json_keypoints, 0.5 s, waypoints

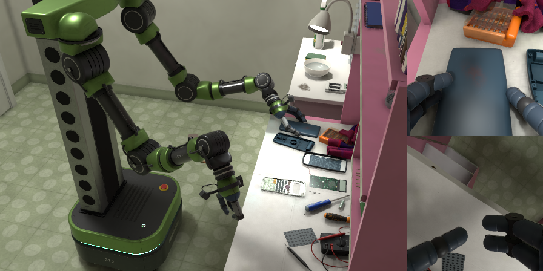R 646 -468 98, 13 0 -99, -63 77 -9, 15, tips 0 -16 130, 12 16 131, -12 15 130. L 784 178 18, 79 -3 -61, -11 -99 -10, 68, tips 0 45 145, 12 -34 146, -12 -46 146. Camera 843 -1366 1064, -24 77 -59, 96 28 -3
{"right": {"points": [629.6, -467.9, 216.9, 656.6, -481.8, 99.5, 634.8, -454.8, 96.4], "thumb": [0.0, -16.4, 129.6], "index": [11.5, 15.7, 131.0], "middle": [-11.5, 15.2, 130.1]}, "left": {"points": [689.1, 181.3, 91.1, 779.8, 134.6, 14.1, 789.2, 221.5, 22.6], "thumb": [0.0, 44.8, 144.9], "index": [11.5, -34.2, 145.7], "middle": [-11.5, -46.1, 146.5]}}

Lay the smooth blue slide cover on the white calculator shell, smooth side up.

{"right": {"points": [629.4, -467.6, 216.8, 657.0, -481.9, 99.5, 634.6, -454.5, 96.3], "thumb": [0.0, -16.5, 129.5], "index": [11.5, 16.4, 130.9], "middle": [-11.5, 15.4, 130.1]}, "left": {"points": [686.9, 122.3, 140.9, 778.1, 83.3, 64.0, 785.9, 155.9, 71.4], "thumb": [0.0, 35.5, 144.3], "index": [11.5, -34.2, 145.6], "middle": [-11.5, -33.7, 145.6]}}
